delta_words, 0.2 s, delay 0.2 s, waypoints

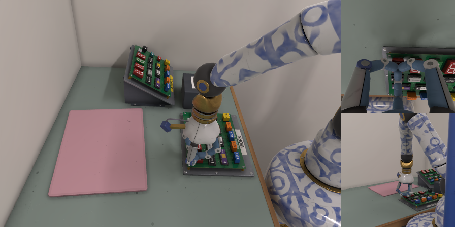R 102 567 509, -1 100 -1, 46 1 89, 2, tips 0 -10 128, 8 5 127, -7 3 127. Base. Camera 594, 4 63 78, 100 -6 0

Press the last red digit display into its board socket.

R right 1 up 6 tipaway 0 close 1t500498504i500500503m499502503 B500500500
